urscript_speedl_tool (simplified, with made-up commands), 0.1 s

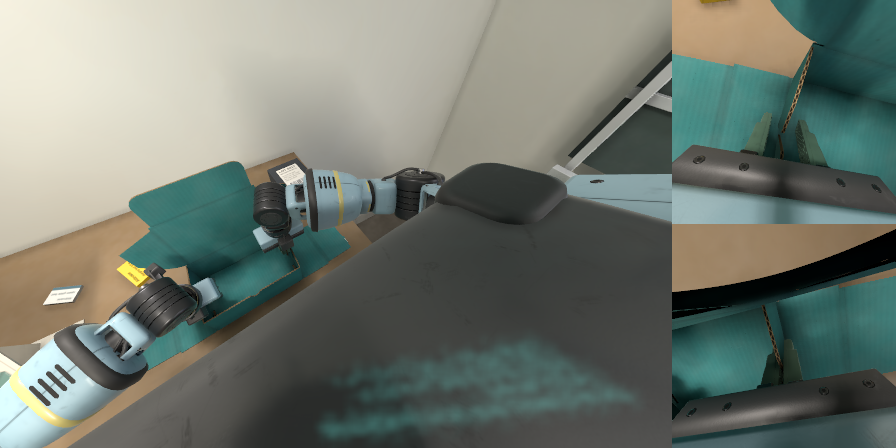R -145 553 325, -5 100 8, 83 0 55, 2. L -330 563 186, -23 90 36, 83 -1 56, 35. Base. Camera 586, 0 80 60, 100 0 0

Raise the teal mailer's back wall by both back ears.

right: speedl(in_tool([0.000, 0.000, 0.000, 0.00, 0.00, 0.00]), a=5)
right: rq_move(255)
left: speedl(in_tool([0.016, 0.001, 0.013, 0.00, 0.00, 0.00]), a=5)
left: rq_move(175)
set_base([0.000, 0.000, 0.00])
